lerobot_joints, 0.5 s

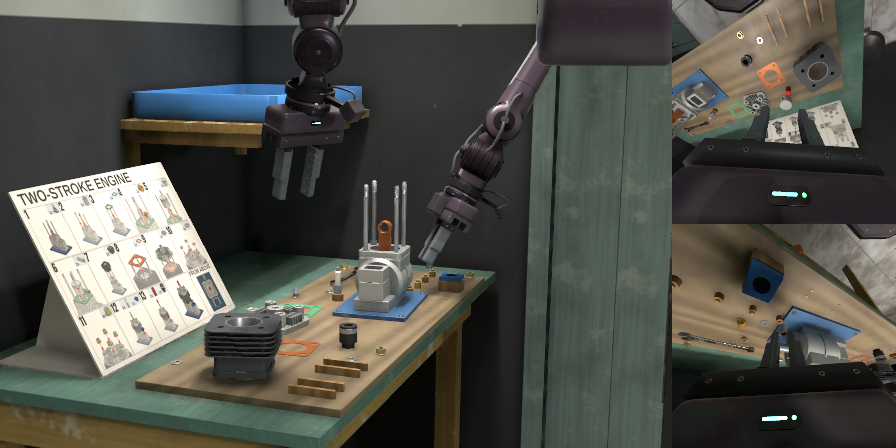R joints 58 74 -119 99 -2 -7 -112, 391 -328 86, 41 28 -87, -56 83 0, 12. L joints 103 46 -123 116 -53 -11 126, 461 155 274, 22 -13 -97, 49 87 0, 40. Torso joints 911. Base. Camera -93 1474 475, 34 -92 -17, -94 -35 0
{"right_j1.pos": 58.1, "right_j2.pos": 74.1, "right_j3.pos": -119.2, "right_j4.pos": 99.5, "right_j5.pos": -1.7, "right_j6.pos": -6.7, "right_j7.pos": -111.9, "right_grip.pos": 11, "left_j1.pos": 103.3, "left_j2.pos": 45.9, "left_j3.pos": -123.1, "left_j4.pos": 115.6, "left_j5.pos": -52.6, "left_j6.pos": -10.5, "left_j7.pos": 125.8, "left_grip.pos": 36, "t1.pos": 910.7, "forward.pos": 0.0, "left.pos": 0.0, "turn_left.pos": 0.0}

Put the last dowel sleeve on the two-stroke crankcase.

{"right_j1.pos": 63.3, "right_j2.pos": 81.8, "right_j3.pos": -108.4, "right_j4.pos": 122.9, "right_j5.pos": -20.0, "right_j6.pos": -40.6, "right_j7.pos": -70.4, "right_grip.pos": 8, "left_j1.pos": 103.3, "left_j2.pos": 45.8, "left_j3.pos": -123.1, "left_j4.pos": 115.5, "left_j5.pos": -52.6, "left_j6.pos": -10.4, "left_j7.pos": 125.7, "left_grip.pos": 36, "t1.pos": 910.6, "forward.pos": 0.0, "left.pos": 0.0, "turn_left.pos": 0.0}
